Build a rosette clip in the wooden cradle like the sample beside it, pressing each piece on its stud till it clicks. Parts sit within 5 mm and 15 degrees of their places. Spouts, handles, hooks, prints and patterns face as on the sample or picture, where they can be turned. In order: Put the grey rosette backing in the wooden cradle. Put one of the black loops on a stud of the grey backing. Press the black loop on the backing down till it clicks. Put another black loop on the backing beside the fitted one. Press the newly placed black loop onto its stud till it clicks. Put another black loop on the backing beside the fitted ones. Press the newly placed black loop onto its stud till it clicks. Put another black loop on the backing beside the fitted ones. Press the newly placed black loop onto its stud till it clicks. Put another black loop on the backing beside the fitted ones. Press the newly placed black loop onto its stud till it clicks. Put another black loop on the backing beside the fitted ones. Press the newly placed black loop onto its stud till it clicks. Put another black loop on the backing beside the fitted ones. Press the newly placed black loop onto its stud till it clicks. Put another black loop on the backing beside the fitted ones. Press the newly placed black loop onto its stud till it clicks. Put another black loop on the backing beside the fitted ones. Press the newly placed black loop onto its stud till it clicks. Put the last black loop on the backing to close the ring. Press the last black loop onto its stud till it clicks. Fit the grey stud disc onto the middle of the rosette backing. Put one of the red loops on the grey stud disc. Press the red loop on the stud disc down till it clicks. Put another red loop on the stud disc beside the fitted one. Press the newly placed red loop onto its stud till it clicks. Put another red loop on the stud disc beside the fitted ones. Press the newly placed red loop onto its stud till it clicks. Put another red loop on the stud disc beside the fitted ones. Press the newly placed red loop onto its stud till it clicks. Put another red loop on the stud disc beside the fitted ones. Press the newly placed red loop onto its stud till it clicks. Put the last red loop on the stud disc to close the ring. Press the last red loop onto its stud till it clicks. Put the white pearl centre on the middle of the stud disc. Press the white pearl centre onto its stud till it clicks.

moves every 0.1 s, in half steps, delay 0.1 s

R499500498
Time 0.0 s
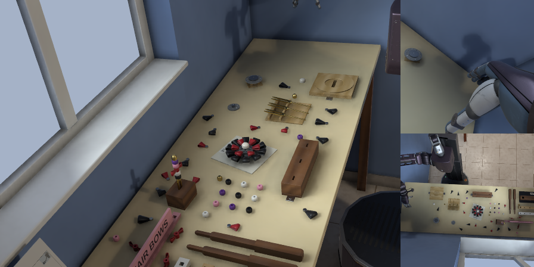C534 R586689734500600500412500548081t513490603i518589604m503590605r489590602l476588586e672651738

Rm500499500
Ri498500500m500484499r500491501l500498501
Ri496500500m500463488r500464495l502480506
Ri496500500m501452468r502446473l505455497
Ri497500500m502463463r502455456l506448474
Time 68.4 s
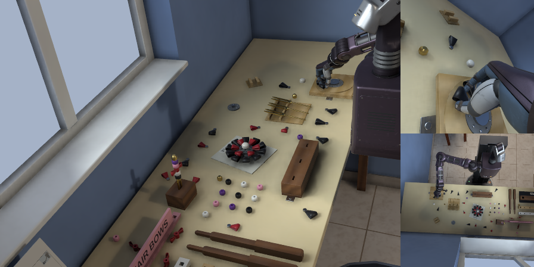C534 R592748677500600500451500587012t513521605i513555606m505537560r492534553l482533548e658675628

Ri500505500m500500502r500500502
Ri499505500
Rt500501500i499505500l501500501
hold
R493500498i499506500
R487498494
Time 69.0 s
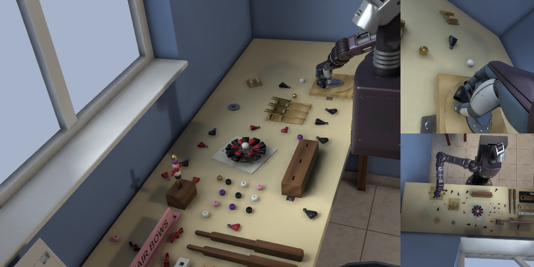C534 R592748677500600500451500587016t513518605i513558605m505537562r492534555l482533550e658675628

R479496489i500507501
R476496488
R481490490i500502500
R494478496i500497500
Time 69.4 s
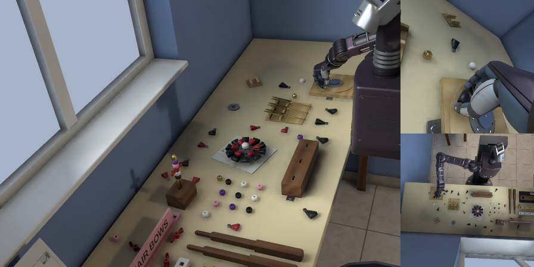C534 R589747676500600500451499587019t513519605i513564606m505537562r492534555l482533550e657676629

R515472501495500498500
R542476503486500492500i500497500
R555488503478500487500e515492488
R553498504475500486500
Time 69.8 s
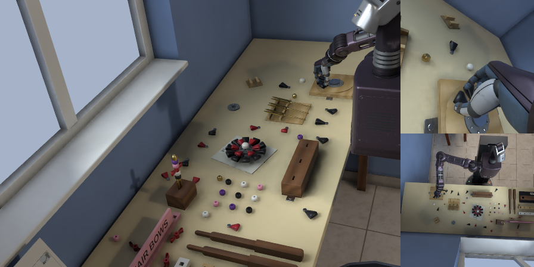C534 R591743676502600497451504587018t513519605i513561606m505537562r492534555l482533550e659674628

R535508502479500489500
R517518500
R502524499
R497526499
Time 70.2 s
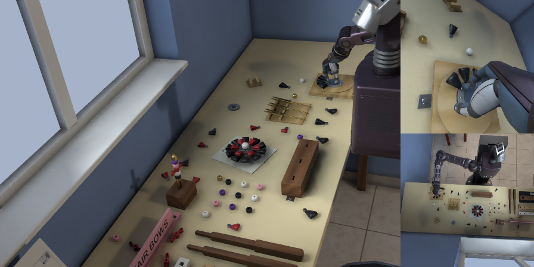C534 R599744676509598483452519585018t513519605i513561605m505537562r492534555l482533550e659673627

R497524499
R499526498
R499528498
hold
